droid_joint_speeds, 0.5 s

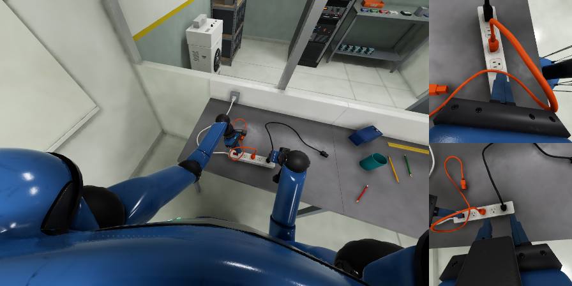R joints 1 -4 135 -2 -99 4, 474 -226 189, 53 -3 -85, -9 -100 -2, 42. L joints -17 32 61 34 -97 86, 549 -55 71, -23 -51 -83, -91 41 1, 0. Torso joints 757. Base. Camera 100 12 810, 54 10 -83, 17 -98 0

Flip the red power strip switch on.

[0.00, 0.00, -0.01, 0.00, 0.00, 0.00, 0.55, 0.00, 0.02, -0.17, -0.01, 0.11, -0.09, 1.00, 0.000, 0.000, 0.000, 0.000]
